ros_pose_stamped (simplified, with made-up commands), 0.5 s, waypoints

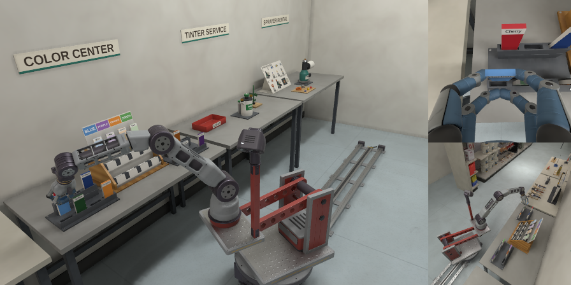R 1037 -142 144, 25 -49 -84, -89 -45 0, 43, tips 19 -28 146, 18 31 146, -18 5 140, -18 -5 140. Base. Camera 873 1214 903, -36 -84 -41, -91 42 -6
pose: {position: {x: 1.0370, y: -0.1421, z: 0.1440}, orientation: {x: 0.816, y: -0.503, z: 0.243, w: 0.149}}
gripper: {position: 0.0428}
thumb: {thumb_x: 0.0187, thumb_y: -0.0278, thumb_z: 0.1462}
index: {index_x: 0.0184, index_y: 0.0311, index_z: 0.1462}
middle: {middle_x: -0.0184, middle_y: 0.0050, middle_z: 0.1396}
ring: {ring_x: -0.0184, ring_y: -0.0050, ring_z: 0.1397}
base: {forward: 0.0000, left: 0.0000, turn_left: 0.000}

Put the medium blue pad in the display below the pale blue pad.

pose: {position: {x: 0.9717, y: -0.2246, z: 0.1903}, orientation: {x: 0.813, y: -0.505, z: 0.247, w: 0.155}}
gripper: {position: 0.0290}
thumb: {thumb_x: 0.0186, thumb_y: 0.0076, thumb_z: 0.1312}
index: {index_x: 0.0184, index_y: -0.0181, index_z: 0.1222}
middle: {middle_x: -0.0184, middle_y: -0.0156, middle_z: 0.1266}
ring: {ring_x: -0.0184, ring_y: 0.0156, ring_z: 0.1277}
base: {forward: 0.0000, left: 0.0000, turn_left: 0.001}
